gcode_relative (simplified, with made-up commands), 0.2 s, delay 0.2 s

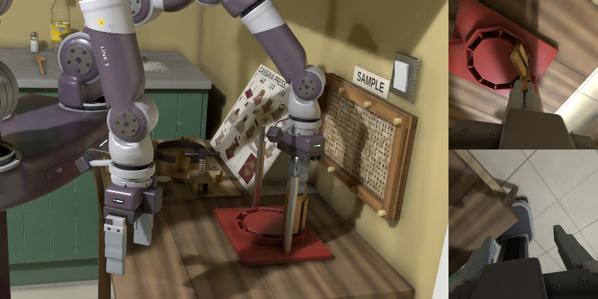R 312 -159 142, 0 0 -100, 0 -100 0, 94. L 522 219 146, 0 0 -100, 75 -66 0, 7. Base. Camera 653 -962 624, -23 92 -33, 96 26 7

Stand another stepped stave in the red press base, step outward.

T2 G91 G1 X0.0 Y-0.3 Z-3.7 A0.0 B0.0 C0.0 S0.0
